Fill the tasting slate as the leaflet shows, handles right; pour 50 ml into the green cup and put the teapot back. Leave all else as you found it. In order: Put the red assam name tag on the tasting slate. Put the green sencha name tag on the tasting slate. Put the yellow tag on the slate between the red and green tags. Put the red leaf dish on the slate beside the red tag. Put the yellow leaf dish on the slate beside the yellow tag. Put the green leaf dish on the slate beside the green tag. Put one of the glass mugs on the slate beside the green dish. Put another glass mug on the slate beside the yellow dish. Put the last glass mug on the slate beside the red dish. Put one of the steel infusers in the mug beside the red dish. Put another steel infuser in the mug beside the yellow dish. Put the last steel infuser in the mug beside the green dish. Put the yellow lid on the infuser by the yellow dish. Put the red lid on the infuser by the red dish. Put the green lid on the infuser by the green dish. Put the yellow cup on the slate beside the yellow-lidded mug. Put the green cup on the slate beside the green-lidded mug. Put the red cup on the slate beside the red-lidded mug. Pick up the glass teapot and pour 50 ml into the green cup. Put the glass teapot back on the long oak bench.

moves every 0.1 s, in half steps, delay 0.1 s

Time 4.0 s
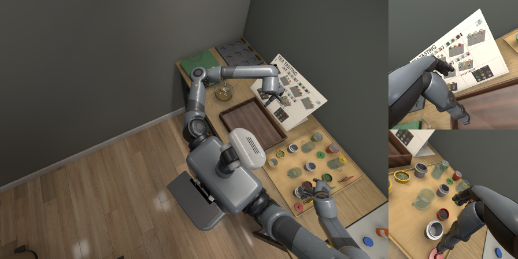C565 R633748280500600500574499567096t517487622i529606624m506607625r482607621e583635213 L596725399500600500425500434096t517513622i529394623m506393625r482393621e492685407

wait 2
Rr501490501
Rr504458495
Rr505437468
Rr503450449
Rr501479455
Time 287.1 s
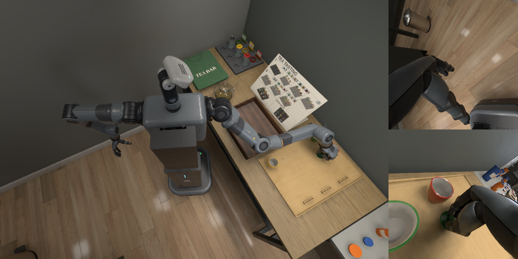C565 R682778338500600500584500446012t517531624i525559625m506561625r487540566e571732336 L345829360552585489576460551096t517513622i529394623m506393625r482393621e334693360

Rt500500499m500494500
Ri500499499m500495500
Rt500503499i500497499m500499499
Rt501510498i500495498m500499498r500500499
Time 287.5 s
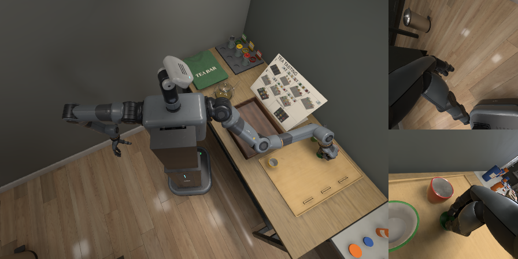C565 R682778338500600500584500446010t517530624i524558625m506556625r487540566e571732336 L345829360552585489576460551096t517513622i529394623m506393625r482393621e334693360

Rt501515497i499493498m500497498r500500497
Rm500495498
Ri499492498r500500497
Rr500500497
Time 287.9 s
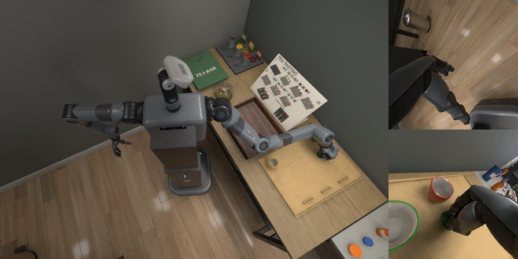C565 R682778338500600500584500446007t516533624i524558625m506557625r487540564e571732336 L345829360552585489576460551096t517513622i529394623m506393625r482393621e334693360

Rr500500497
hold
Rt502513496i499492497r500500497
R500490500m500494497
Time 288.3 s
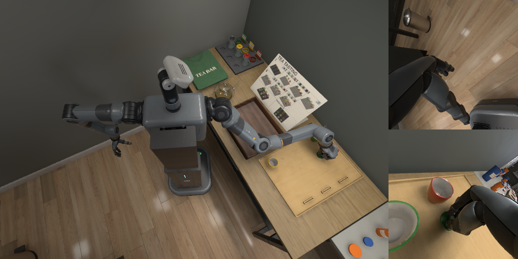C565 R682778338500600500584500446007t516533624i524557625m506556625r487540560e571732336 L345829360552585489576460551096t517513622i529394623m506393625r482393621e334693360

R499474502t502514496i499491497r500501498
R494452509500498500500
R484432517500496500500t502514495r500501499
R468426532500492500500t502515495i499490496r500501499
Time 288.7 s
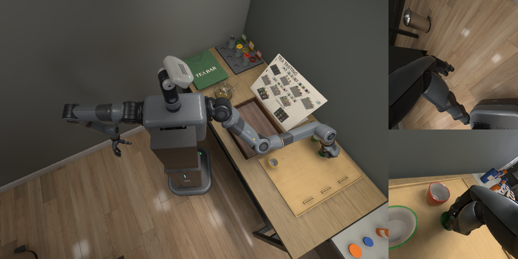C565 R680769339500600500585500448007t517533624i524557625m506556624r487541558e570731333 L345829360552585489577460551096t517513622i529394623m506393625r482393621e334693360

R448434552499488502500t502516495m500493497r500501499
R436444567499486502500r500501499
R429448573499484502500r500501499
R429450573501482503500e476514486
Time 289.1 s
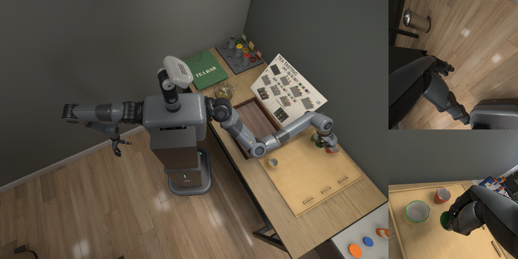C565 R668756352501600499590499456007t517533624i524557625m506556624r486542557e564735330 L345829360552585488577460551096t517513622i529394623m506393625r482393621e334693360

R428452572501482503500e481510488
R427452574501482503500
R428452577501482503500
R429452575501482503500
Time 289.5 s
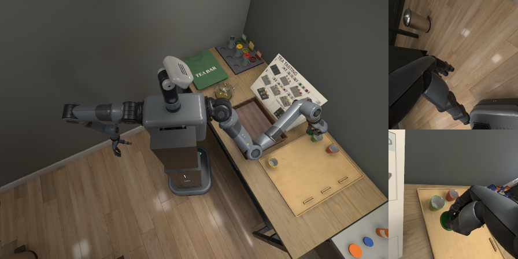C565 R652745367501600500595499469007t517533624i524557625m506556624r486543556e561738328 L345829360552585489577460551096t517513622i529394623m506393625r482393621e334693360

R429450575499484502500
R429450575499484502500e512500513
R429450575501482503500e517496518
R432454572501482503500e519496523
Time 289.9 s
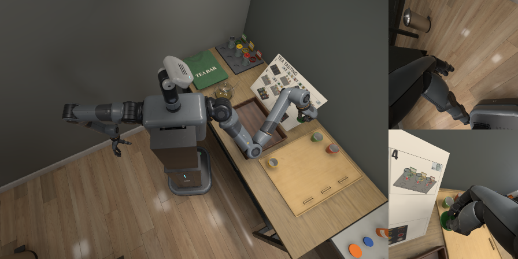C565 R636735383501600500598499481007t517533624i524557625m506556624r486543556e562738331 L345829360552585489577460551096t517513622i529394623m506393625r482393621e334693360

R439458566501484503500e522496526
R450466553499488502500e523490518
R465476538499492502500e522478500
R481484520e515476489
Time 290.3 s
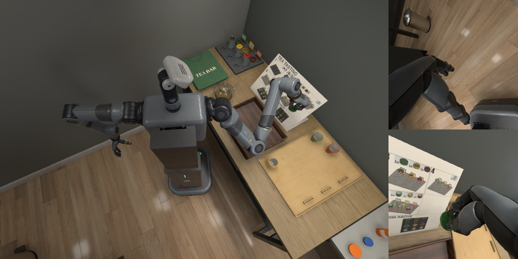C565 R626727394501600499599499490007t517533624i524557625m506556624r486543556e566736334 L345829360552585488576460551096t517513622i529394623m506393625r482393621e334693360

R492492510502498501500e507486492
hold
R500500500
hold
B501500503
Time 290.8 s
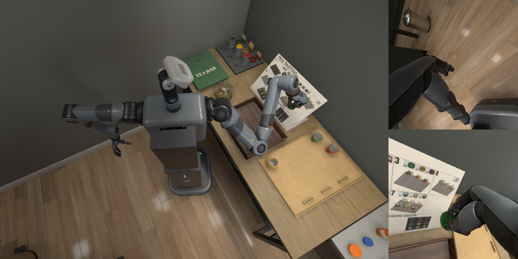C565 R624726395501600500600499490007t517533624i524557625m506556624r486543556e567734332 L345829360552585488576460551096t517513622i529394623m506393625r482393621e334693360

R500500500 B506500513
B512500529
R499500508 L499500502 B517501546
L499502502 B521501559
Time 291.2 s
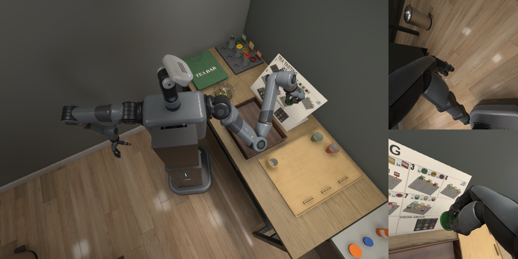C565 R620726410500600500600500497007t517533624i524557625m506556624r486543556e567734344 L344829356552585492573460556096t517513622i529394623m506393625r482393621e333693355

R497500505 B526502568
L499500497 B528502573
R497498501500498500500 B529502576
R497498500 B529502573
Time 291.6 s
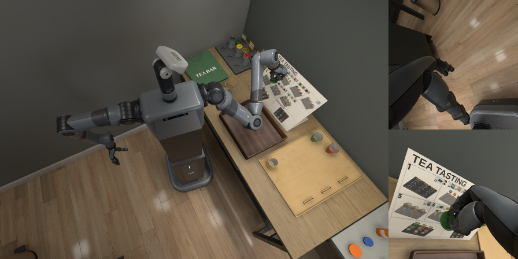C565 R601726453500600500598500519007t517533624i524557625m506556624r486543556e563734377 L342829342553585503560460570096t517513622i529394623m506393625r482393621e331692339

B527502569
R500500500 B524502561
B519501550
L500500500 B514501535
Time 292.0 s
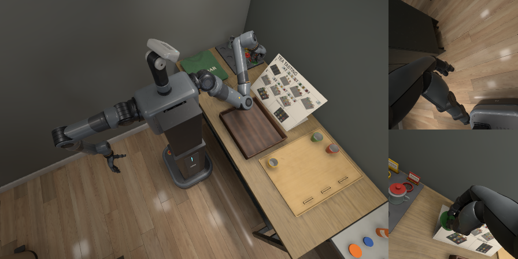C565 R576726488500600500593500537007t517533624i524557625m506556624r486543556e554734406 L343829330551585513545460580096t517513622i529394623m506393625r482393621e333692325

R503500495 B508501520
hold
R506500495 L501500502
R505498496
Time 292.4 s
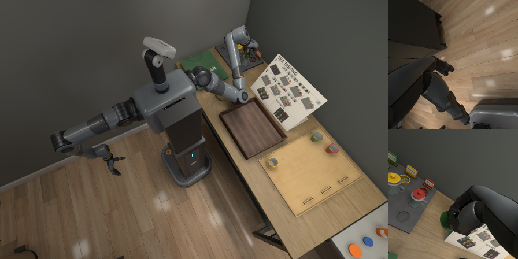C565 R571726493500600500592500540007t517533624i524557625m506556624r486543556e551734411 L343829327551585515543460581096t517513622i529394623m506393625r482393621e334693322

hold
hold
R498500501
hold
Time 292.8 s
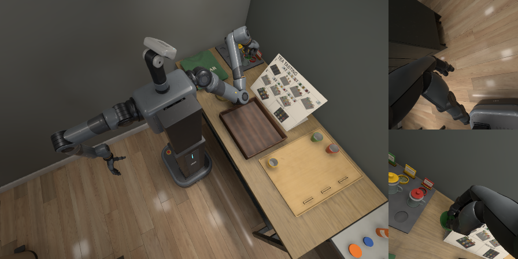C565 R572726493500600500592500540007t517533624i524557625m506556624r486543556e552734410 L343829328551585515543460581096t517513622i529394623m506393625r482393621e334693323

R502500499500502500500
hold
hold
R497502518500496500500e511486501 B500500500
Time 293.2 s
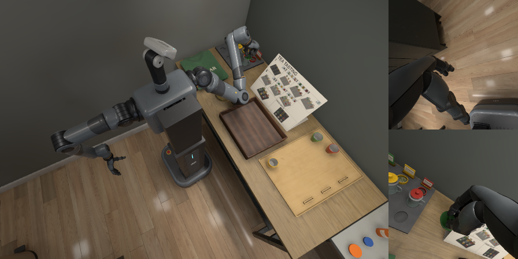C565 R572726493500600500592500539007t517533624i524557625m506556624r486543556e552734411 L343829328551585515543460581096t517513622i529394623m506393625r482393621e334693323

R492506538500494500500e523468502
R488512561500490500500e531452513
R485516582502488499500e527458533
R482520598502484499500e514472555
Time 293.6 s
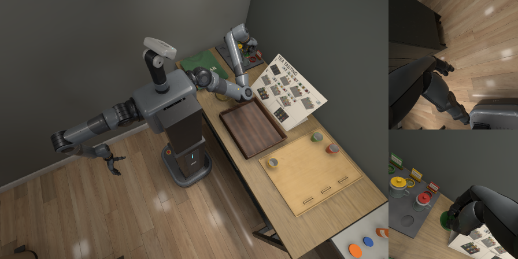C565 R570729505501600500589499545007t517533624i524557625m506556624r486543556e557726414 L343829328551585515543460581096t517513622i529394623m506393625r482393621e334693323

R478520606501482502500e506478567
R478522609501482502500e501478571
R478522609503482500500e497478572
R478520609504482499500e493476573
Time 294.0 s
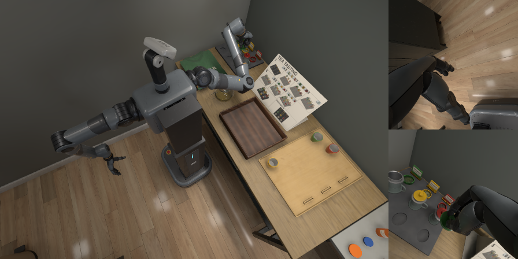C565 R565733528500600500583500556007t517533624i524557625m506556624r486543556e558721430 L343829328551585515543460581096t517513622i529394623m506393625r482393621e334693323

R476520610504482499500
R477520611503482500500e476484579
R477522611503482500500
R475522611503482500500
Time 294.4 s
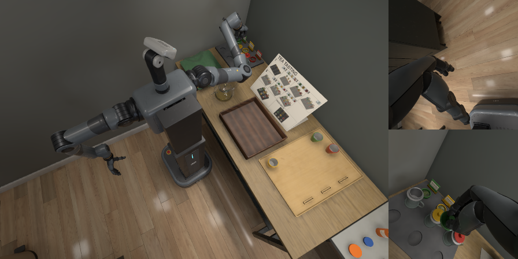C565 R560737551500600501575500566007t517533624i524557625m506556624r486543556e553716447 L343829328551585515543460581096t517513622i529394623m506393625r482393621e334693323

R475522608503482500500
R479520600504482499500
R481524590504484499500
R486534565503488500500
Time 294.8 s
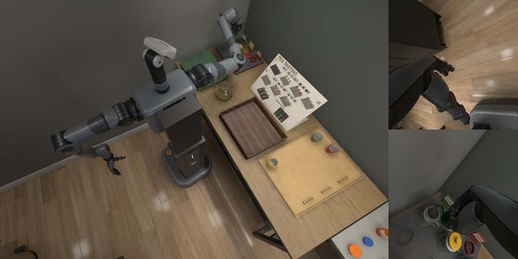C565 R556742572500600501566499575007t517533624i524557625m506556624r486543556e544712463 L343829328551585515543460581096t517513622i529394623m506393625r482393621e334693323

R490542539
R494544518503496500500
R497536505
R497522500
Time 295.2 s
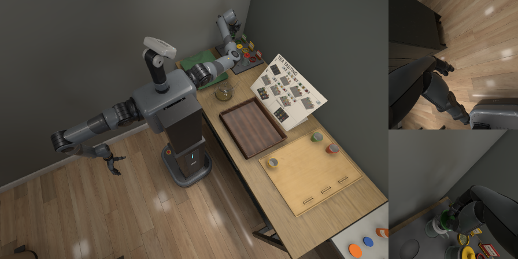C565 R555751578500600502564499577007t517533624i524557625m506556624r486543556e539714467 L343829328551585515543460581096t517513622i529394623m506393625r482393621e334693323

hold
hold
hold
hold
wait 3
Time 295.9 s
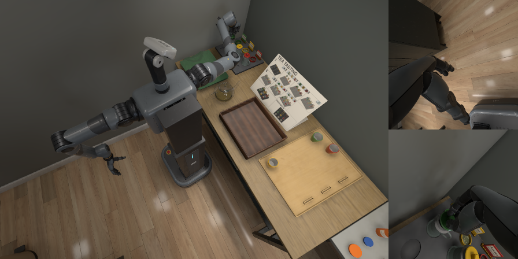C565 R554752578500600502564498577007t517533624i524557625m506556624r486543556e539715466 L343829328551585515543460581096t517513622i529394623m506393625r482393621e334693323

R503506503
R505514506
R505516506
R503514503
R500512500
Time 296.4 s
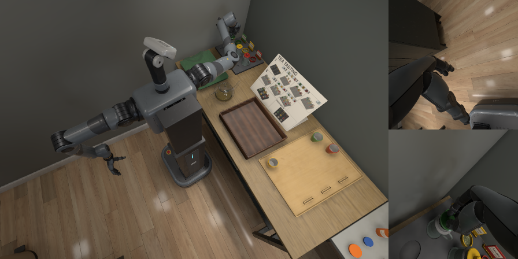C565 R555754579500600502564498577007t517533624i524557625m506556624r486543556e538716467 L343829328551585515543460581096t517513622i529394623m506393625r482393621e334693323

R500512497
hold
R500502500
hold
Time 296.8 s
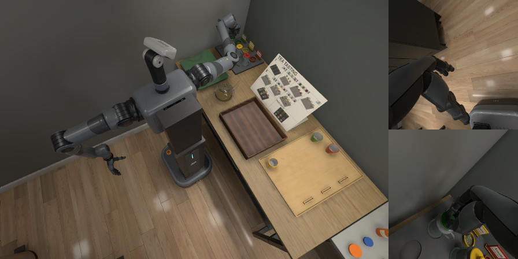C565 R555756579500600502564498577007t517533624i524557625m506556624r486543556e538716467 L343829328551585515543460581096t517513622i529394623m506393625r482393621e334693323

Rt503517494m500494497
Rt502513496i499493497m500496498
Rt501504499i500497499m500498499
Rt500499500i500501500m500501500
Rt500499500i500501500m500501500
Rt500498500i500502500m500502500
Rt500498500i500502500m500503500
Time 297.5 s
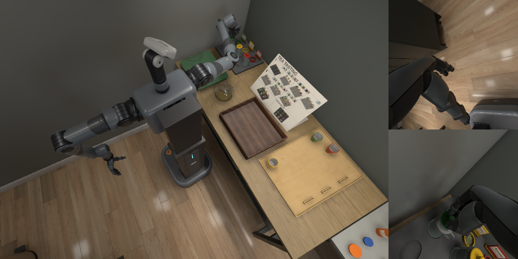C565 R555756579500600502564498577011t517531624i525559625m506558625r486543556e538716467 L343829328551585515543460581096t517513622i529394623m506393625r482393621e334693323

R501498502t500495500i501507500m500507500r500499502
R500484500t500490500i501511500m500512500r500499505
R499466498t500486500i501515500m500515500r500498506
R496444493501496502500t500484500i502516500m500517500r500498506
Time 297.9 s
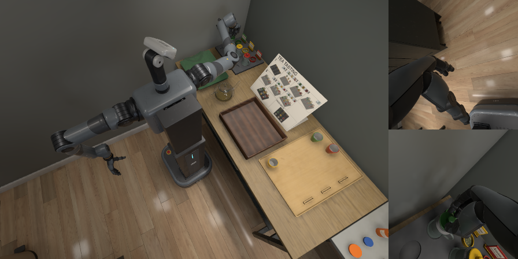C565 R555753579500600502564498577032t517521624i526571625m506570624r487541561e539715467 L343829328551585515543460581096t517513622i529394623m506393625r482393621e334693323

R492434481500490500500t500483500i502516500m500517500r500499505
R481444458500480500500t500486500i501514500m500515500r500500504e549482455
R472464437498470501500t500492500e556494436
R468478426498466501500
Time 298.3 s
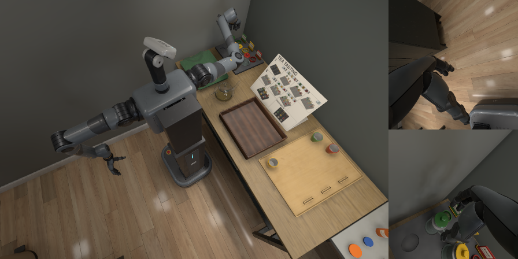C565 R551742571500600503552498585069t517504624i527589625m506589625r487540566e548712458 L343829328551585515543460581096t517513622i529394623m506393625r482393621e334693323

R466484424498464501500
R468488426497464503500
R468490426496464501500
R466490424497464500500
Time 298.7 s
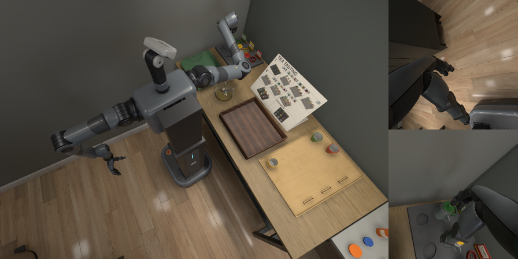C565 R544739554499600502528498596071t516503624i527590625m506590625r487540567e555716443 L343829328551585515543460581096t517513622i529394623m506393625r482393621e334693323

R466488424498464501500
R466488424497464503500
R466490424497464503500
R465490425497464500500
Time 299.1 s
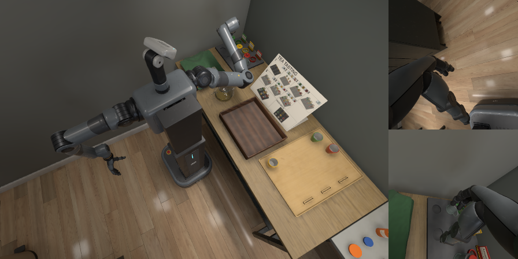C565 R537736538499600502502498600071t516503624i527590625m506590625r487540567e558721430 L343829328551585515543460581096t517513622i529394623m506393625r482393621e334693323

R466490427497464500500
R470490434497468503500
R474492443497472503500e502504462
R481496458498478501500
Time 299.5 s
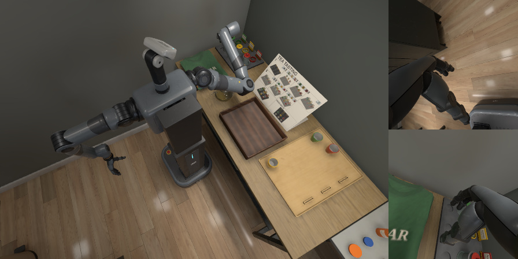C565 R530734524500600501478499598071t516503624i527590625m506590625r487540567e558723420 L343829328551585515543460581096t517513622i529394623m506393625r482393621e334693323

R488498473498486501500
R494498487
hold
hold
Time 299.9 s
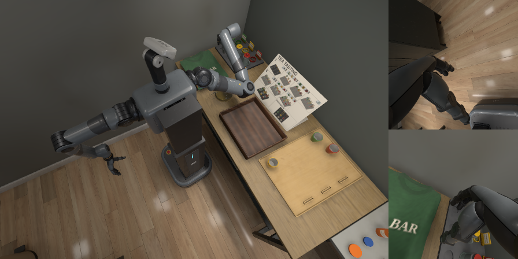C565 R529734520499600501472499596071t517503624i527590625m506590625r487540567e558723418 L343829328551585515543460581096t517513622i529394623m506393625r482393621e334693323

R500502500
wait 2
B499500498
B497500492
B494500482
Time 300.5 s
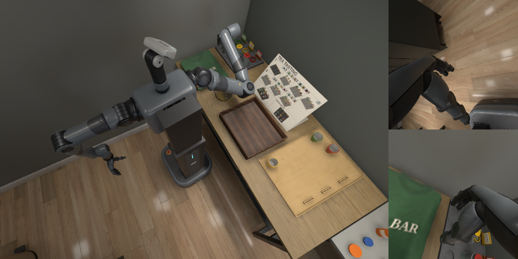C565 R529734520499600500472500596071t517503624i527590625m506590625r487540567e559723416 L343829328551585515543460581096t517513622i529394623m506393625r482393621e334693323

B491500471
R503498497 B488500463
L501500501 B485501455
R503500497 B482501448
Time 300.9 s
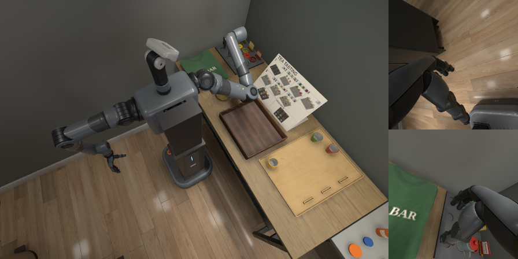C565 R544734509499600500481500598071t517503624i527590625m506590625r487540567e565723401 L342829334552585510550460577096t517513622i529394623m506393625r482393621e332693332

L499500501 B480501441
B478501436
B476502429
R501500498 B474502424
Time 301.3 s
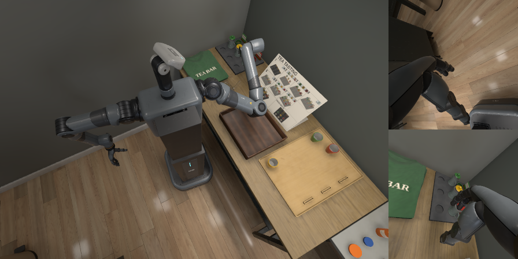C565 R572734482499600500499500600071t517503624i527590625m506590625r487540567e573723371 L341829348553585500563460567096t517513622i529394623m506393625r482393621e331693348

L502500501 B473502421
B473502421
L500500500 B472502418
B472502418
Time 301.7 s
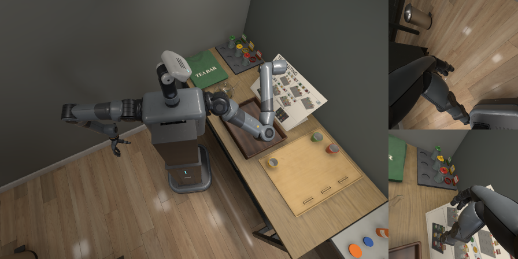C565 R600734440499600501523499597071t517503624i527590625m506590625r487540567e575723332 L344829365551585488577460550096t517513622i529394623m506393625r482393621e334693368

B472502418
B473502420
B474502423
B475502428
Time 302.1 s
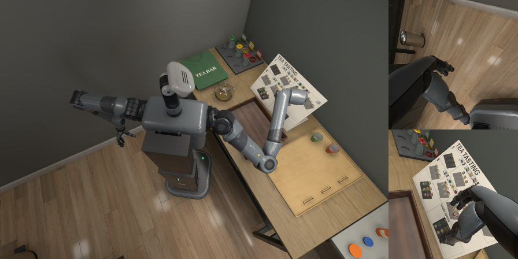C565 R618734392499600501546499589071t517503624i527590625m506590625r487540567e567723294 L351829381547585476587460529096t517513622i529394623m506393625r482393621e342693386

B477502433
B479502439
B481501445
B483501453
